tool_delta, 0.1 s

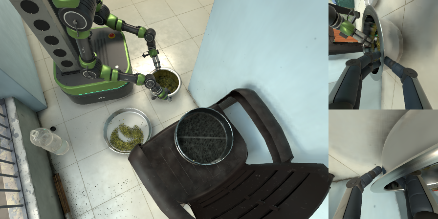R 92 1218 656, 48 82 30, -41 -9 91, 8, tips 0 -12 146, 12 13 146, -12 13 146. L 4 1182 862, 30 49 -82, -16 87 46, 3, tips 0 7 146, 12 -13 147, -12 -12 147. Camera 1290, 4 91 41, 100 -4 0

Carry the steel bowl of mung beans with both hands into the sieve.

R500500500500500500499t500498500i500496500m500496500 L500500500500500500498t500491496i500509497m500506498
